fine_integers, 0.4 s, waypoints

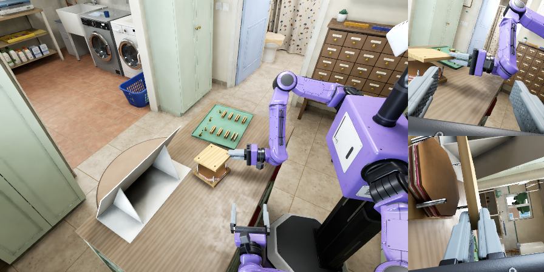R 558 -22 96, 99 3 -13, 13 -5 99, 12. L 468 285 163, 8 -100 6, -99 -7 13, 94. Base. Camera 542 710 868, 14 -73 -67, -98 -19 -1
55819,-2236,9644,13305,12950,12025,1182,46787,28486,16255,12708,-10291,11973,9400,0,0,0

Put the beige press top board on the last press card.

55708,497,8166,12032,12152,12194,2,46754,28487,16272,12703,-10295,11973,9400,-2,8,-1
